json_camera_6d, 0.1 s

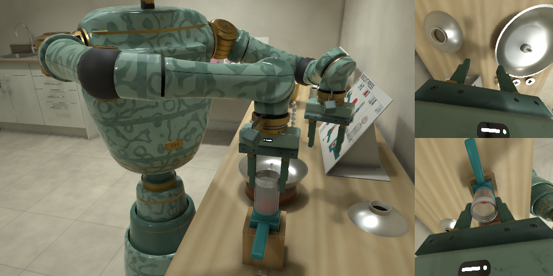R 123 94 615, 3 92 38, -94 -10 31, 50. L 317 19 810, 3 92 40, -82 -20 54, 60. Base. Camera 1318, -4 -92 -39
{"right": {"position": [0.123, 0.094, 0.615], "rotation": [-0.327, 0.368, -0.871, -0.945, -0.096, 0.314], "gripper": 0.050}, "left": {"position": [0.317, 0.019, 0.810], "rotation": [-0.573, 0.343, -0.745, -0.819, -0.203, 0.536], "gripper": 0.060}, "base": [0.000, 0.000, 0.000]}

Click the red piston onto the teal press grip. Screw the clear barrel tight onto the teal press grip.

{"right": {"position": [0.123, 0.094, 0.617], "rotation": [-0.689, 0.290, -0.664, -0.724, -0.239, 0.647], "gripper": 0.042}, "left": {"position": [0.317, 0.019, 0.810], "rotation": [-0.573, 0.343, -0.745, -0.819, -0.203, 0.536], "gripper": 0.060}, "base": [0.000, 0.000, 0.000]}
